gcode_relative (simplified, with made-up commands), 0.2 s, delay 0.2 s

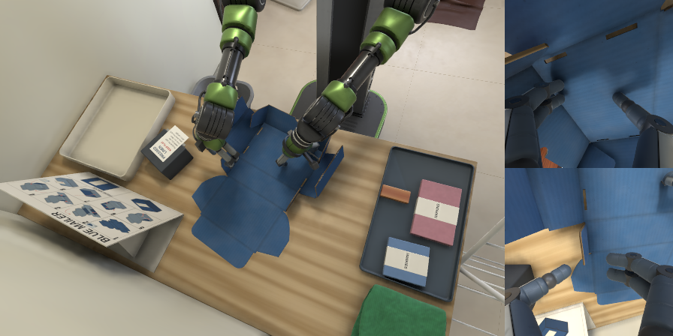R 612 -163 82, 9 9 -99, 16 98 10, 45, tips 0 -32 129, 12 30 131, -12 31 131. L 502 31 20, -12 -13 -98, 81 -58 -2, 70, tips 0 44 144, 12 -44 145, -12 -43 145. Base. Camera 856 230 884, -28 -33 -90, -43 88 -19

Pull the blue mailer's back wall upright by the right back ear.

T1 G91 G1 X0.5 Y-0.2 Z-14.7 A0.0 B0.0 C0.0 S36.2
T1 M100 (thumb) 0.0 4.8 0.1
T1 M100 (index) 0.0 -4.5 0.5
T1 M100 (middle) 0.0 -4.3 0.5
T2 G91 G1 X0.0 Y0.0 Z0.0 A0.0 B0.0 C0.0 S55.5
